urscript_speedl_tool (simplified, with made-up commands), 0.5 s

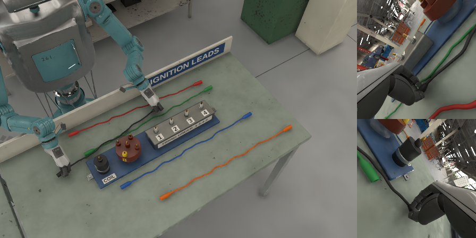R -476 1361 603, -16 97 -18, 66 -3 -75, 12, tips 14 33 124, 21 60 125, 5 60 125. L -88 1360 938, 21 97 14, -65 3 76, 9, tips 15 -35 124, 21 -60 125, 4 -59 125. Base. Camera 1390, 1 84 54, 100 -2 0

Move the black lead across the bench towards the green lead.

right: speedl(in_tool([0.004, 0.001, 0.024, 0.00, 0.00, 0.00]), a=5)
right: rq_move(255)
right: set_thumb([0.000, 0.000, 0.000])
right: set_index([0.001, -0.003, -0.002])
right: set_middle([0.000, -0.003, 0.000])
left: speedl(in_tool([0.004, 0.001, 0.022, 0.00, 0.00, 0.00]), a=5)
left: rq_move(255)
left: set_thumb([0.000, 0.000, 0.000])
left: set_index([0.000, 0.000, 0.000])
left: set_middle([0.000, 0.000, 0.000])
set_base([0.000, 0.000, 0.000])
